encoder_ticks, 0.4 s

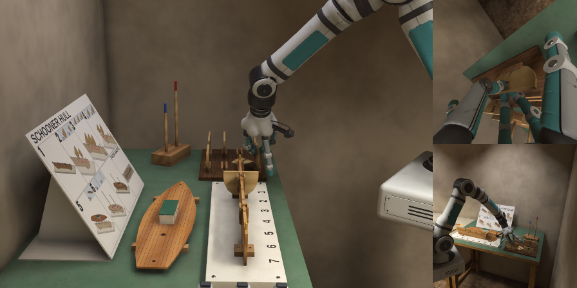R joints -12 22 112 -39 41 3, 608 13 77, 28 -36 -89, 80 60 0, 3, tips 0 -9 146, 100 -32 140, 6 7 147, -6 8 147, -101 -33 139. Torso joints 574. Base. Camera -173 1214 517, 59 -76 -28, -79 -62 1
1911,2299,3318,1609,2511,2087,3,0,-9,146,100,-32,140,6,7,147,-6,8,147,-101,-33,139,574,0,0,2048

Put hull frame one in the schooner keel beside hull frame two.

1896,2322,3224,1654,2575,2039,0,0,8,134,94,-30,144,-5,-7,136,5,-7,136,-100,-32,140,574,0,0,2048
